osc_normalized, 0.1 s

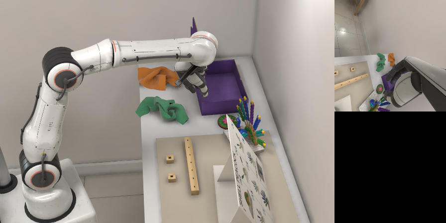R 654 55 371, 39 -2 -92, -15 98 -9, 32, tips 21 40 176, 34 93 178, 9 93 178, -14 57 94, -30 55 85. Base. Camera -25 -1166 1440, 32 70 -64, 90 -44 -3

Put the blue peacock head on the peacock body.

done
